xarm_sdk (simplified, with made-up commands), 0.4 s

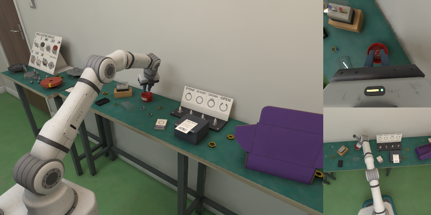R 813 49 872, 28 37 -89, 79 -62 -1, 20. Base. Camera -222 -592 1442, 77 41 -50, 45 -89 -3
arm.set_servo_cartesian([813.2, 49.2, 872.4, -179.3, -27.3, 51.6])
arm.set_gripper_position(151)
base.move(0.0, 0.0, 0.0)

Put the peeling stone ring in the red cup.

arm.set_servo_cartesian([817.1, 53.8, 842.3, -179.5, -27.4, 51.7])
arm.set_gripper_position(136)
